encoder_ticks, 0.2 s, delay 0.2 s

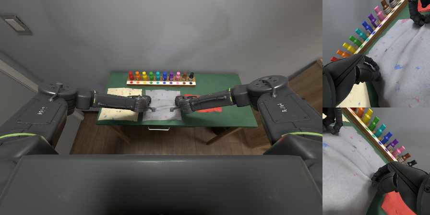R joints 69 29 -123 92 15 -49 105, 492 -107 813, 0 0 -100, 99 12 0, 0, tips 14 40 101, 20 50 105, 5 48 104, -8 36 47, -18 35 42. L joints 64 29 -115 91 16 -49 95, 492 88 813, -2 0 -100, -99 17 2, 0, tips 16 -44 102, 20 -64 105, 5 -36 104, -8 -34 54, -18 -33 49. Torso joints 842. Base. Head 0 62. Camera 118 0 1493, 47 0 -88, 0 -100 0
2833,2377,650,3095,2216,1493,3241,0,14,40,101,20,50,105,5,48,104,-8,36,47,-18,35,42,2779,2378,738,3080,2234,1494,3132,0,16,-44,102,20,-64,105,5,-36,104,-8,-34,54,-18,-33,49,842,0,0,2048,2049,2753

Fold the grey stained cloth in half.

2833,2377,649,3096,2216,1493,3241,0,14,47,98,19,43,102,4,43,102,-9,35,47,-18,34,43,2782,2385,740,3098,2228,1481,3134,0,15,-59,95,19,-54,104,4,-30,100,-8,-34,51,-17,-33,46,842,0,0,2048,2048,2753
